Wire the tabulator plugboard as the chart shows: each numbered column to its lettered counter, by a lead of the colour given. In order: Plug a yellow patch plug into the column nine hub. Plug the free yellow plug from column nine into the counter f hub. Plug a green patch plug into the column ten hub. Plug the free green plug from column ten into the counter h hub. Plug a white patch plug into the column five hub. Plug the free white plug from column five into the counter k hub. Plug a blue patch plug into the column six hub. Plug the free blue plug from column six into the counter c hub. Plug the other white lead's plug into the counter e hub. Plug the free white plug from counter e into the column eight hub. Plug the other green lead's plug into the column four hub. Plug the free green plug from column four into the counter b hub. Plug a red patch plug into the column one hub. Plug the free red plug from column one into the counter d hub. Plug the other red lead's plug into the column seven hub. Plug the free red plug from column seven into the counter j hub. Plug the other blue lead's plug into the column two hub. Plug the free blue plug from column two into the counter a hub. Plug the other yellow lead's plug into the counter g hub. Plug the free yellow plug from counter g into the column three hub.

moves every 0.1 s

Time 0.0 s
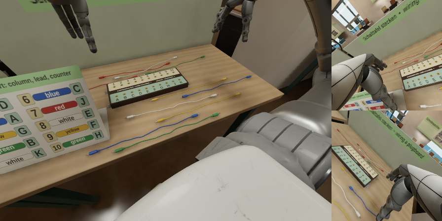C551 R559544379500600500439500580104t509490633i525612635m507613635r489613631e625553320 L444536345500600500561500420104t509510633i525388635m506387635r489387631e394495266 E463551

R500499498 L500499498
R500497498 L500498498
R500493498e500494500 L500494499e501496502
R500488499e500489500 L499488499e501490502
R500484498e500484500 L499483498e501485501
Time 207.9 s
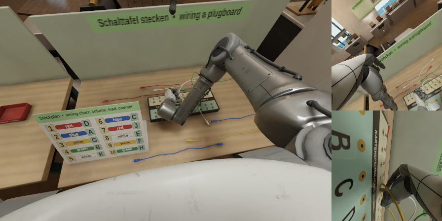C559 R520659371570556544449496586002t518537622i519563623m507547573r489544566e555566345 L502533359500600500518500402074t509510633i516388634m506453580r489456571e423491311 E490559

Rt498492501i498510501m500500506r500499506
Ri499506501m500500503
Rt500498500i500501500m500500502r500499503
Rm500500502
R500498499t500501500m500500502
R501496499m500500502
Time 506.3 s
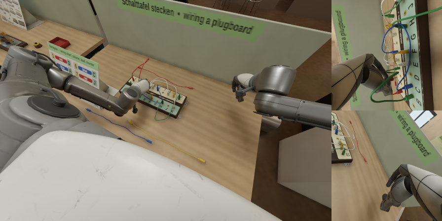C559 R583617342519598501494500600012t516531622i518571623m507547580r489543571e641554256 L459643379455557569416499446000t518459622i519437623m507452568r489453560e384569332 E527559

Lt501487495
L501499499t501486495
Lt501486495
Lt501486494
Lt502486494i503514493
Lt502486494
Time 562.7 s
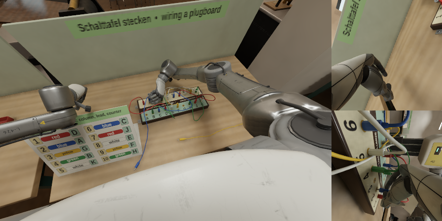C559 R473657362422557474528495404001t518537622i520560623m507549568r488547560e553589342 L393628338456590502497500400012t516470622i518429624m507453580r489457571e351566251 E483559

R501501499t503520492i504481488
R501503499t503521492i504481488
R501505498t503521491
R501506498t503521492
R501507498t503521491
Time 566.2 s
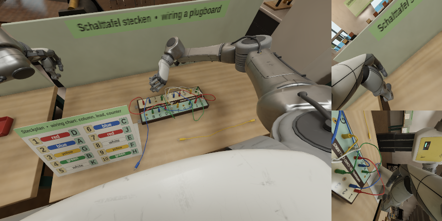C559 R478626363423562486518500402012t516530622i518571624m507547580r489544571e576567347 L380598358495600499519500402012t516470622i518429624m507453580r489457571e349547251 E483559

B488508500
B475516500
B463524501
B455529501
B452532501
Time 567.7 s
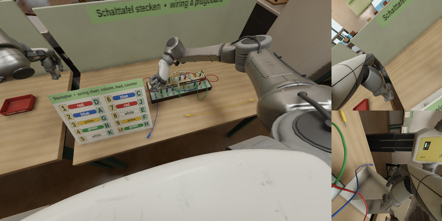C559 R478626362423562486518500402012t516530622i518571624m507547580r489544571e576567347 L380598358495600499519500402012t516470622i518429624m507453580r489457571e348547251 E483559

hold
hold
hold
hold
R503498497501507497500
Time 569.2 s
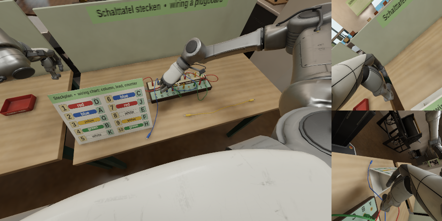C559 R501626359473593526431500428012t516530622i518571624m507547580r489544571e602544340 L380598358495600499519500402012t516470622i518429624m507453580r489457571e348547252 E483559

R514498480488528490500e502469498
R510499475487528491500
R508498471486528492500
R505499468485528494500
R502500466485528495500
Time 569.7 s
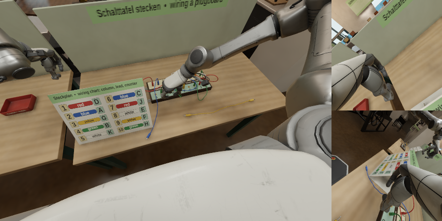C559 R506626345497600509404500473012t516530622i518571624m507547580r489544571e601528339 L380598358495600499519500402012t516470622i518429624m507453580r489457571e348547252 E483559

R498503466485528497500
R495507467484528498500
R491512470484528500500
R487516472485528502500
R482522473485528504500
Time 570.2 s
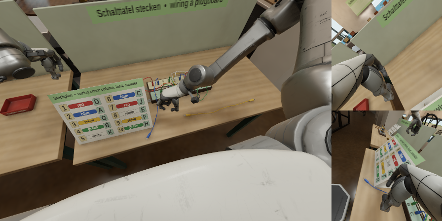C559 R501632328495598481403500525012t516530622i518571624m507547580r489544571e589521344 L380598358495600499519500402012t516470622i518429624m507453580r489457571e349547252 E483559

R478527475485528505500
R473533477486527507500e494563510
R470538477488527509500e502584502
R472539479489527509500e505589494
R476537482491524509500e507586485
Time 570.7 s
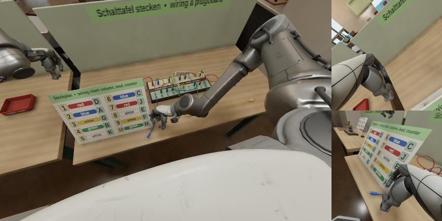C559 R486651316470589466427502568012t516530622i518571624m507547580r489544571e585554347 L380598358495600499519500402012t516470622i518429624m507453580r489457571e348547252 E483559

R481532486496515507500e505570483
R486527489499507504500e499548487
R492516494e497525493
Re500510496
R500500500
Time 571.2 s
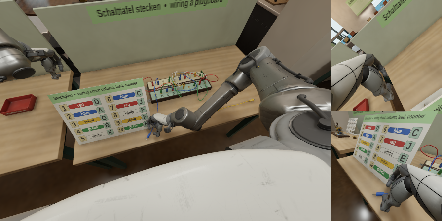C559 R480660312463587467434500575012t516530622i518571624m507547580r489544571e585576342 L380598358495600499519500402012t516470622i518429624m507453580r489457571e349547252 E483559

hold
hold
Re511512491
Re522524481
Re525529476
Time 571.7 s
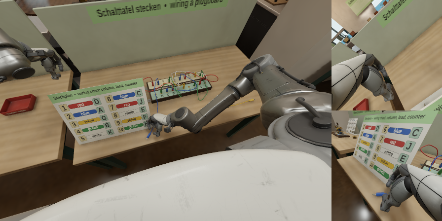C559 R480660312463587467434501575012t516530622i518571624m507547580r489544571e590581338 L380598358495600499519500402012t516470622i518429624m507453580r489457571e349547252 E483559

Re523530473
Re521530472
Re518530471
Re515531469
Re513531468
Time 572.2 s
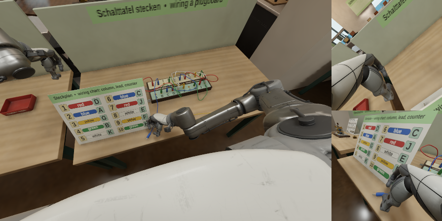C559 R480660312463587466434501575012t516530622i518571624m507547580r489544571e600596324 L380598358495600499519500402012t516470622i518429624m507453580r489457571e348547252 E483559

Re508523476
hold
hold
hold
R496507497
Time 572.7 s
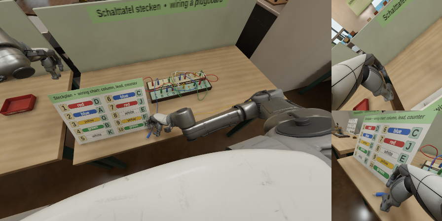C559 R480660312463587467434500575012t516530622i518571624m507547580r489544571e603602317 L380598358495600499519500402012t516470622i518429624m507453580r489457571e348547252 E483559

R491514495
R490516495
R492516496
R494518497
R496517498
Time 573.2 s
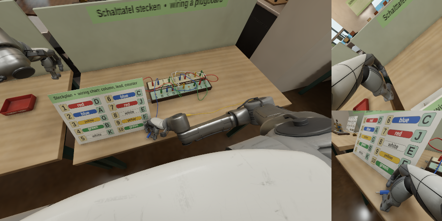C559 R475670311463587467434500575012t516530622i518571624m507547580r489544571e598609314 L380598358495600499519500402012t516470622i518429624m507453580r489457571e349547252 E483559

R498512498
R500508499
Rr500500501
hold
Rt500502500i500497500
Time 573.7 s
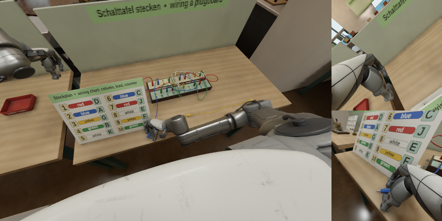C559 R475672311462587467434500575012t516530622i518570623m507547580r489543571e597611312 L380598358495600499519500402012t516470622i518429624m507453580r489457571e348547253 E483559

Rt500504500i500495500
hold
R501502499t500503501i500496501
Rt500503501i500496501
Rt500503501i500496501
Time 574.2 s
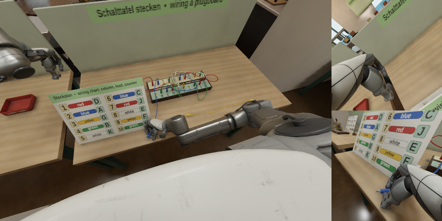C559 R475672311462587467434500575004t517535622i519564624m507547580r489543571e597612312 L380598358495600499519500402012t516470622i518429624m507453580r489457571e348547252 E483559

Rt501504500i501495500
Rt500501500i500499500
Rt500505499i501495498m500500499r500500499
Rt501510497i502491495m500500497r500500497
Rt501513495i502488493m500500496
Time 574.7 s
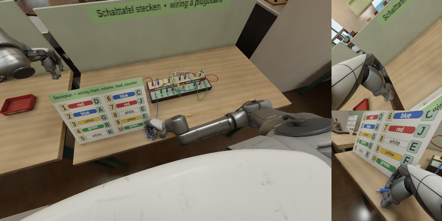C559 R475673311463587467434500575001t517537621i520561623m507547578r489543569e597611312 L380598358495600499519500402012t516470622i518429624m507453580r489457571e348547252 E483559

Rt501512496i502489494r500500497
Rt501513496m500500497r500500497
Rt501512497m500500497r500500497
Rt501512496m500500497r500500497
Rt501512496m500500497r500501497
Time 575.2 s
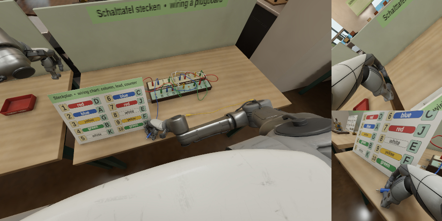C559 R475673311463587467434500575000t518537621i520560622m507547573r489544565e597611312 L380598358495600499519500402012t516470622i518429624m507453580r489457571e348547253 E483559

hold
R501497500t501512496m500500497r500501497
R502488502
R503477506501499500500t501511497i500492497m500501498r500501498
R507469512502498498500t501506498i500496499m500501498r500501499e503473524
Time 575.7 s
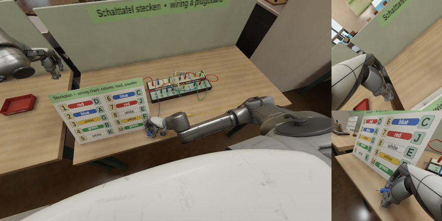C559 R476666312463587467433500575001t518538622i519561623m507548569r489545561e598609315 L380598358495600499519500402012t516470622i518429624m507453580r489457571e349547252 E483559

R510462518505496495500i500496499r500502499e501459535
R512456526509493490500t501507497i501494497m500501499e496446545
R514454532513490487500t501508497i501492496e492436547
R515455536515489486500t501509497i501491496e491430543
R516459541517488485500t502511496i502490495
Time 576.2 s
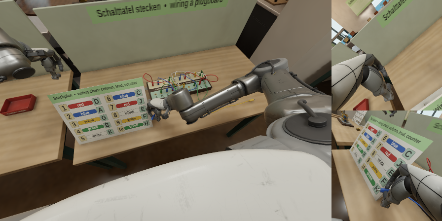C559 R483645329485597483423499564001t518538622i519561623m507549567r489547560e597581335 L380598358495600499519500402012t516470622i518429624m507453580r489457571e349547252 E483559

R516466545519487484500t501512496i502489495
R515473549521486485500t501512496
R514480552522486486500t502513495i502488494
R513487555522486487500t502511496i502490495e493467509
R512494556522487489500t501509497i501491496e494477506
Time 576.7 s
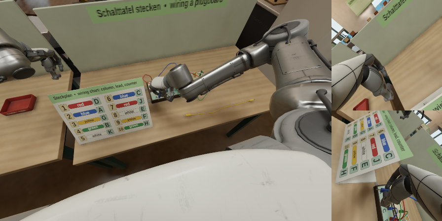C559 R491634359510597522409500542001t518538622i519561623m507549567r489547560e593556344 L380598358495600499519500402012t516470622i518429624m507453580r489457571e348547252 E483559

R510497554524487490500t501511496i502490495e495487504
R509499550525486491500t501512496i502488495
R506500542526486492500t502513495
R502500531528485494500t502513495i503487494
R497499516528485495500t502513495
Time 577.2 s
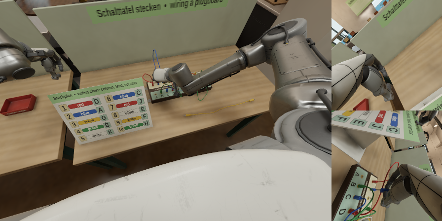C559 R494633383511574566401500516001t518538622i521561624m507549567r489547560e593555344 L380598358495600499519500402012t516470622i518429624m507453580r489457571e348547252 E483559

R490500501528485497500e496527497
R484508491524488499500
R479521487516492500500t501514495i500487493
R478527488509495500500t501514495
R482527492t501512496i500489494
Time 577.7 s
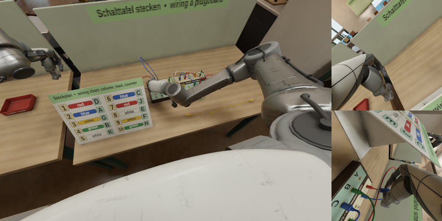C559 R484640381500550587400501500000t518538622i520560624m507549567r489547560e587572343 L380598358495600499519500402012t516470622i518429624m507453580r489457571e349547252 E483559

R490520495t501510496i501490495e486518499
R497509497t501506498i501494497e493507500
Rt500506498e497501501
hold
R501499499
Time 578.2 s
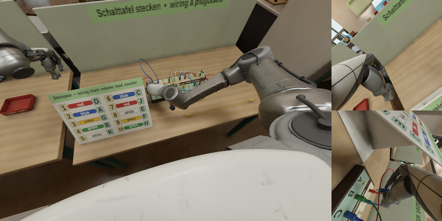C559 R482644380500550587400500500001t517537622i520561624m507549567r489547560e584576343 L380598358495600499519500402012t516470622i518429624m507453580r489457571e348547252 E483559

hold
hold
hold
R496500502502500508500
R492502505504500515500
R493506505504500515500t500507498i501493497
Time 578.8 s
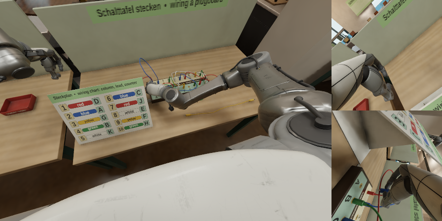C559 R480644381495547588401490500001t517537622i520561624m507549567r489547560e585581340 L380598358495600499519500402012t516470622i518429624m507453580r489457571e349547252 E483559

R494509504503500512500t500509497i501491496
R497512502502500507500t500507498i501493497
R499514500t500507498e494511496
R500516499t500507498e493509497
R501518499t500507498e494509497
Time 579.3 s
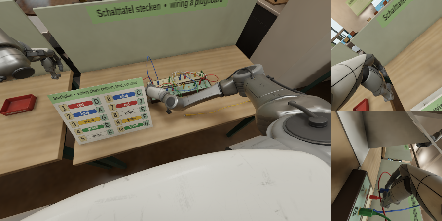C559 R478651383490544589402479500001t517537623i520561624m507549567r489547560e583590336 L380598358495600499519500402012t516470622i518429624m507453580r489457571e349547252 E483559

R502513498t500507498
R501506498t500507497
R503502498t500507497
R506500496t500507498
R509499494t500507498
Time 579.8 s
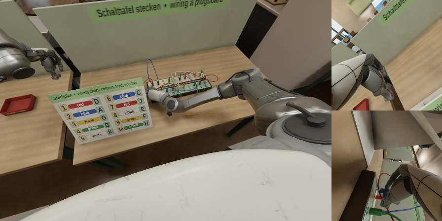C559 R479655382490544589402479500001t517537622i520561624m507549567r489547560e583592335 L380598358495600499519500402012t516470622i518429624m507453580r489457571e349547252 E483559

R510499493t500507498
R507500496t500507498
Rt500507498
Rt500507498
Rt500507497
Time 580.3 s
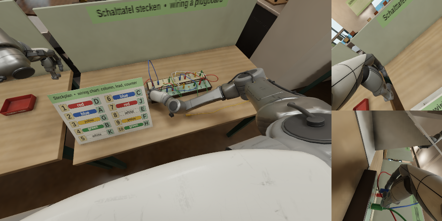C559 R482656380490544589402479500001t517537623i520561624m507549567r489547560e585592334 L380598358495600499519500402012t516470622i518429624m507453580r489457571e348547252 E483559

Rt500507497
Rt500507498
Rt500507498
R501499499499500500500t500507498
hold
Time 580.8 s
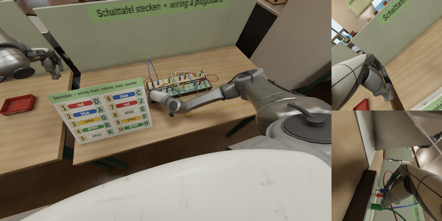C559 R482656380490544589402479500001t517537623i520561624m507549567r489547560e586592334 L380598358495600499519500402012t516470622i518429624m507453580r489457571e348547252 E483559

R501499499499500500500
R501501499
R501503499
R500504499
R500503499
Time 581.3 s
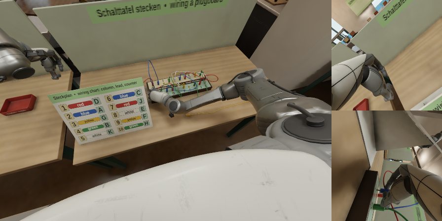C559 R482657380490545589402479500001t517537623i520561624m507549567r489547560e585592334 L380598358495600499519500402012t516470622i518429624m507453580r489457571e348547252 E483559

hold
Rt501508497i501492496
Rt501510497i501491496
Rt501511496i502489495
Rt501514495i502487494
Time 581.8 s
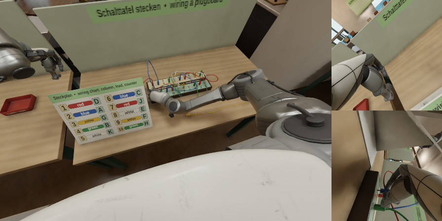C559 R482657380490545589402479500001t517537623i519560624m507549567r489547560e585593334 L380598358495600499519500402012t516470622i518429624m507453580r489457571e348547252 E483559

R501501500t502520491i504482489m500500501
R501502500t503523490i505479487
R500504499t503523490
R500506499t502523490
R500508499t502524490
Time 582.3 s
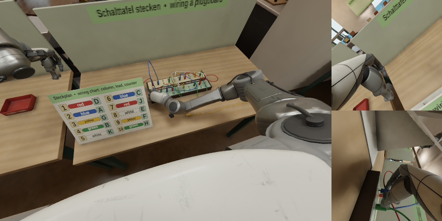C559 R482658380490545589402479500000t517537623i519559623m507549568r489547560e585593334 L380598358495600499519500402012t516470622i518429624m507453580r489457571e348547252 E483559

R500509499t502524490m500500499
R500509499t502524490e494503500
R500510499t502524490
Rt502524489
Rt502524490
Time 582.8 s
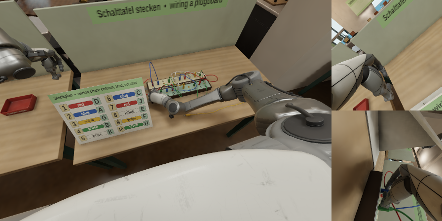C559 R482661381491545589402479500000t517537623i519559623m507549567r489547560e583594334 L379598358495600499519500402012t516470622i518429624m507453580r489457571e348547253 E483559

R501503499t502524490
R501500499t502524490
R500499499t502524489i504480488
Rt502524489
Rt503524489
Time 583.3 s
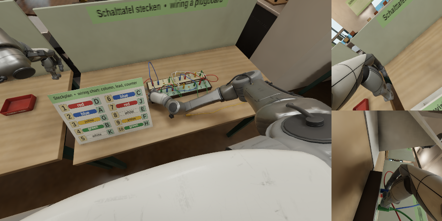C559 R482660380491545589402479500000t517537623i520559623m507549567r489547560e584594334 L380598358495600499519500402012t516470622i518429624m507453580r489457571e348547252 E483559

Rt503524489
Rt503524489
Rt502519492i503485491m500499502r500499502
Rt500506496i500498497m500498507r500497506
Rt499496499i499510500m500500507r500498506
Rt499494500i498512501m500500509r500497508
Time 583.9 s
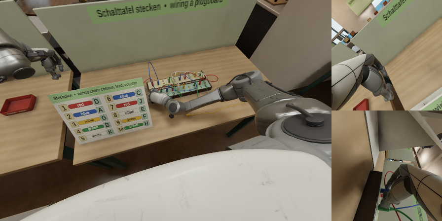C559 R482660380490545589402479500002t517536622i519562622m507547573r489544565e584594334 L380598358495600499519500402012t516470622i518429624m507453580r489457571e348547252 E483559

Rt499493501i499511502r500499506
Ri499504501m500499504
Rt500499500m499500502
R501498499i500499500
R502491497
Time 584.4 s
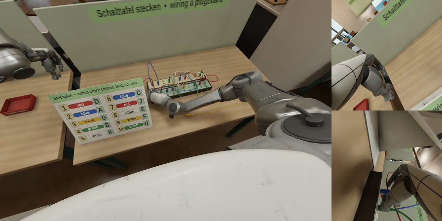C559 R482660380490545589402479500012t516530622i518571624m506547580r489543571e584594334 L380598358495600499519500402012t516470622i518429624m507453580r489457571e348547252 E483559

R502481494
R504469491e510484506
R506460489e513478507
R512453491499501500500e518473506
R519449494497504501500e522469504
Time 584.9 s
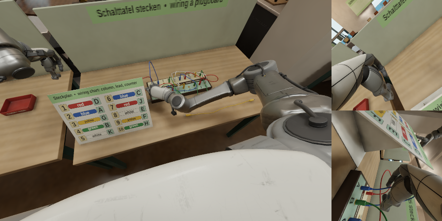C559 R487638375492548588402479503012t516530622i518571624m506547580r489543571e594581336 L380598358495600499519500402012t516470622i518429624m507453580r489457571e349547252 E483559

R531456499491512502500e525469501
R543468503485520503500e526473497
R552481504483523504500e529477492
R557489505483523505500e531477488
R558493506482524506500e532477485
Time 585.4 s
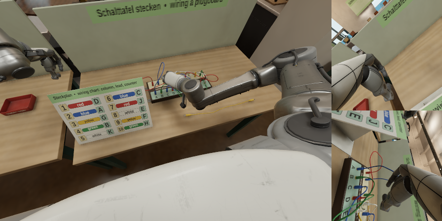C559 R511629377515570570412478541012t516530622i518571624m506547580r489543571e607569333 L380598358495600499519500402012t516470622i518429624m507453580r489457571e348547252 E483559

R556494507481524507500e528475485
R549494506481524508500e524474487
R541492506481524509500e518474490
R530490505481523510500
R523488505481523511500
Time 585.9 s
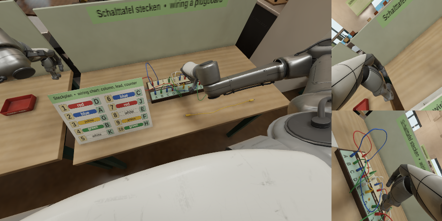C559 R533626379523592532441488580012t516530622i518571624m506547580r489543571e619556326 L380598358495600499519500402012t516470622i518429624m507453580r489457571e348547252 E483559

R517488504483521512500
R513490503485518512500
R509492502488515510500
R506495502491512509500
R503497501494508505500
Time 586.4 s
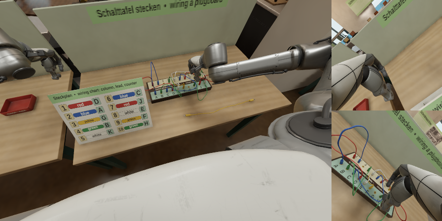C559 R538623379509599504467499595012t516530622i518571624m506547580r489543571e623548323 L380598358495600499519500402012t516470622i518429624m507453580r489457571e348547252 E483559

R501499500498503502500
hold
hold
R500499498
hold
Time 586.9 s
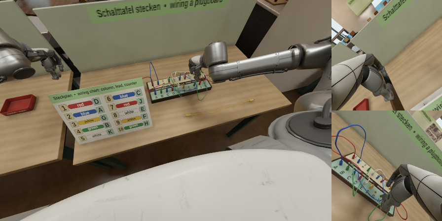C559 R538622379509600503468500595012t516530622i518571624m506547580r489543571e623548323 L380598358495600499519500402012t516470622i518429624m507453580r489457571e348547252 E483559

hold
R500499498
hold
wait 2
R500497499e497496503 L500496499
R500490499e497489503 L500490499e501493503
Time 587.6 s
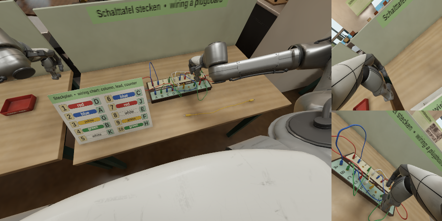C559 R538623379509600503468500595012t516530622i518571624m506547580r489543571e623548323 L380599358495600499519500402012t516470622i518429624m507453580r489457571e348547252 E483559

R500482499e498482502 L500482499e501485502
R500476498e498478502 L501476498e501478502
R500471498e499474502 L501471498e501474502
R501470499e499474501 L500470498e501475503
R501472500e499476501 L500472499e501477503
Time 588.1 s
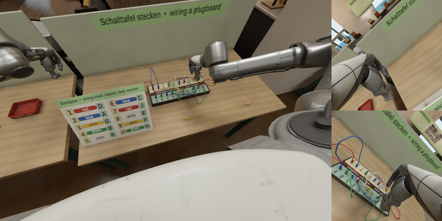C559 R538621379509600503468500595012t516530622i518571624m506547580r489543571e623546323 L379597358495600499519500402012t516470622i518429624m507453580r489457571e348546252 E483559

R500476499e498478502 L500476499e501479503
R500478499e498479502 L501477499e501479503
R500477499e498479502 L501477499e501478503
R501478499e498479502 L500478499e501479503
R501483498e498482502 L500483499e501482503
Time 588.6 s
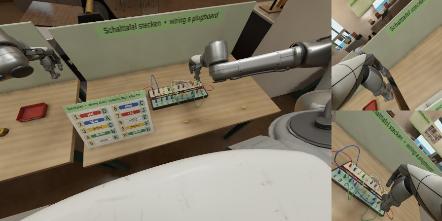C559 R538621379509600503468500595012t516530622i518571624m506547580r489543571e623546323 L380597358495600499519500402012t516470622i518429624m507453580r489457571e348547252 E483559

R500490499 L500490499
hold
R500499499
hold
hold
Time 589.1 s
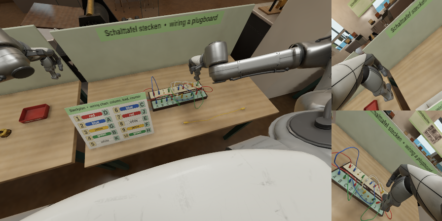C559 R538622379509600503468500595012t516530622i518571624m506547580r489543571e623547323 L379598358495600499519500402012t516470622i518429624m507453580r489457571e348547252 E483559

R501500498500500501500
R502508496498502506500 L501499498
R503518493496503511500
R506531488496504514500
R508539481496505516500
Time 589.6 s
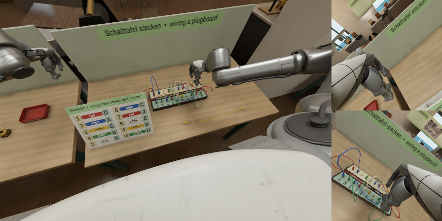C559 R538630376496600498472500596012t516530622i518571624m506547580r489543571e626551319 L380598358495600499519500402012t516470622i518429624m507453580r489457571e348547252 E483559

R509541470496505517500
R510538460496504516500
R511535455496504515500
R511534454497504515500e517526463
R509538458497504515500
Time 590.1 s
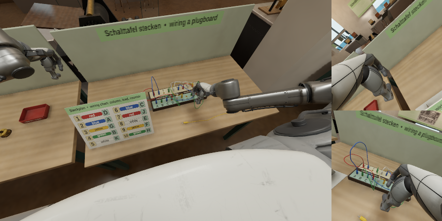C559 R542650357468594493480500598012t516530622i518571624m506547580r489543571e636564302 L380598358495600499519500402012t516470622i518429624m507453580r489457571e348547252 E483559

R507544464497504514500
R506551473498504513500
R505554481498503512500
R502551487499503510500
R499545491499503508500
